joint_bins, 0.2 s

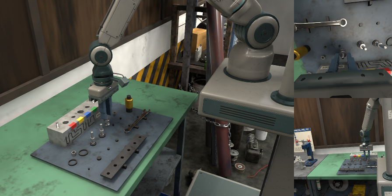R joints -34 47 4 102 -4 31 39, 471 324 64, -1 0 -100, 0 100 0, 22. Torso joints 592. Base. Camera -16 968 556, 40 -79 -47, -89 -45 0

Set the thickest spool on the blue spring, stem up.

128 129 128 127 128 128 128 50 128 128 128 128
